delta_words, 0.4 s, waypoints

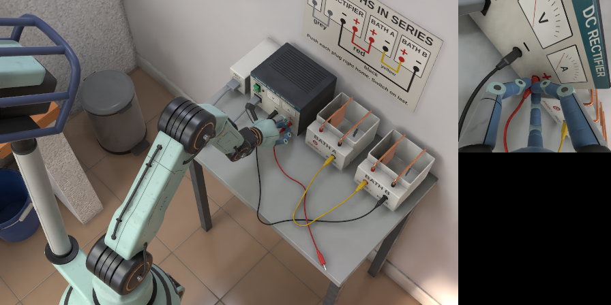R 110 1493 969, 62 53 58, 79 -42 -45, 6, tips 0 -15 146, 2 1 140, -12 9 146. Base. Camera 2391, -4 86 51, 100 4 0

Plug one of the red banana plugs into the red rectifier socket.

R left 2 near 2 open 3t500498499i502501500m498500499 B500500500
